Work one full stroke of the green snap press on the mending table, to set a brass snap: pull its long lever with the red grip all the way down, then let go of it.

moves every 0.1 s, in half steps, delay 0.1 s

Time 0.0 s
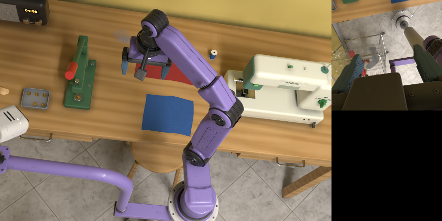C565 R526755389500600500600500494094e573729353

hold
R485500504
R463502514498500499500
R440506521496500500500
R420510525495500502500
R412518530493500501500
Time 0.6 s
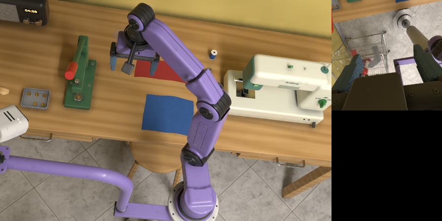C565 R513756393499600497600500494094e562730359

R412524530491500500500
R415532527491500500500
R418542526491500500500
R423552524488500501500
R429560520486500502495
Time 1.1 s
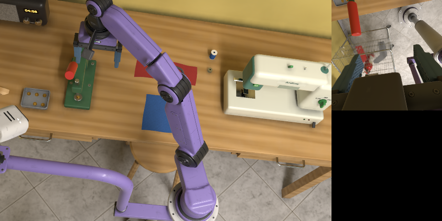C565 R492764400500599489600500494094e543736369

R437568517486500502500
R447576515486500502492
R457582511484500501500
R465586508482500501497
R473588505482502501500
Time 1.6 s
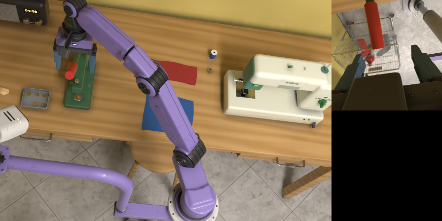C565 R476787405499596472600500494083e529746380

R481590502482502501497
R488584501484500501500
R494568499488500503500e497526521
R496550498492500503500
R498534499496500500500
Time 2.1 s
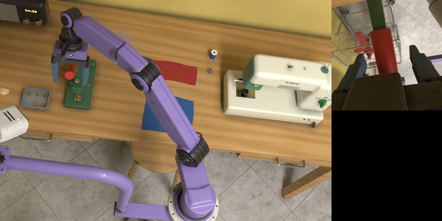C565 R473807405497591460600500493080e527752385

R500518500
R500506500498500499500
hold
hold
R502498501500500500469
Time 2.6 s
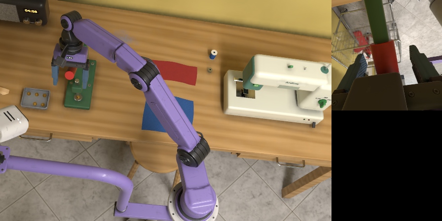C565 R473810405498591458600500494080e526754386

hold
R504500500
R504500500500500500460
R502500501500500500460
R501500498500500500490
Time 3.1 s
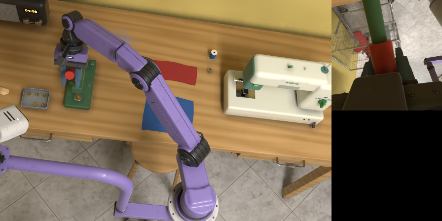C565 R473810405497591458600500493032e527754386

R501500498500500500490
R501504498502500501490
R501518492509500500500
R500536485515500500500
R501556478525500498500
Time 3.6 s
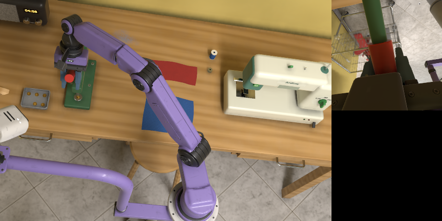C565 R473813404498592462600500493032e527753385

R500576476532500497500
R501586478537500497500
R501590483537500497500
R502590490535500496500
R502588496533500495500
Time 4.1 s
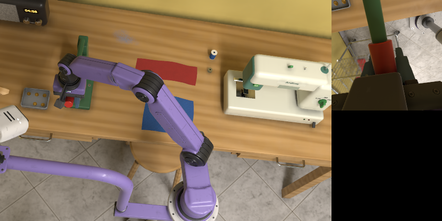C565 R473835398499600494600501493032e528748375

R502580501530500496500
R502568505525500498500
R502554505519500498500
R502540505514500498500
R502528505507500499500
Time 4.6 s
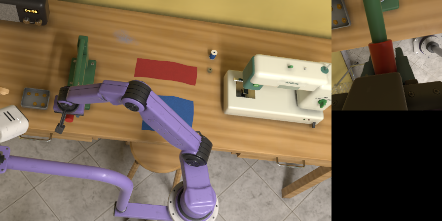C565 R473853399501598521600501493032e520753370

R503520503505500498500
R503520503
hold
hold
R503504499494500499540
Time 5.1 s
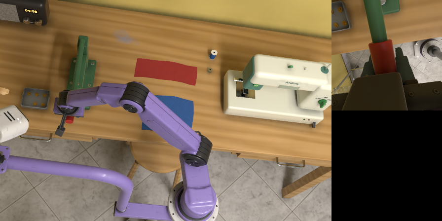C565 R473854399501597524600501494032e520753369

R502486496487500499540
R504460502487500499540
R503430508489500499540
R501414518489500499540
R501410522489500499523
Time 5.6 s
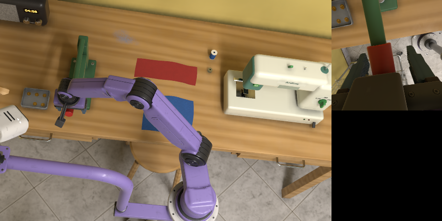C565 R473840400501599513600500494081e526748371

R499408530489500499500
R499408535488500501500
R500406529488500501500e518496515
R501404518489500499500
R497404501
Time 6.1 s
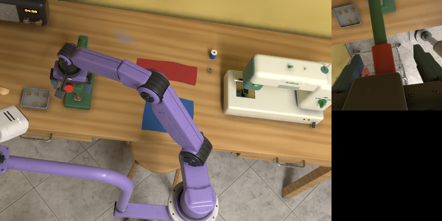C565 R474814408500600503600500493094e532744374

R496402485496500500500
R497402472496500500500
R498404466
R496406461
R497412459498498499500
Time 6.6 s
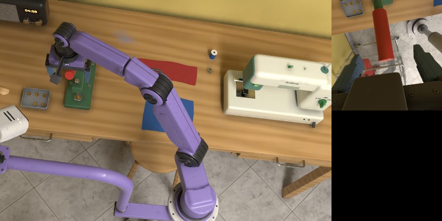C565 R473791402500600501600500493094e533741370

R499430464
R497448472
R499472484
hold
R500500500
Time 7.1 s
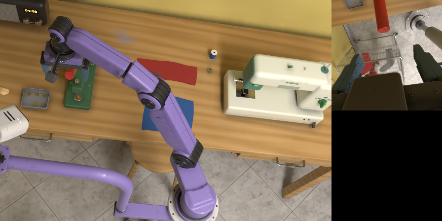C565 R473776395500600500600500494094e531739366

hold
hold
hold
hold
hold
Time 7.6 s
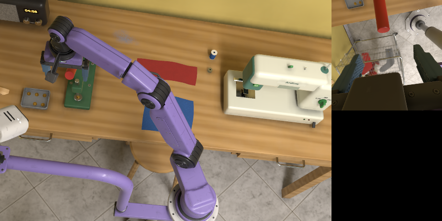C565 R473776395500600500600500494094e531739366

hold
hold
hold
hold
hold
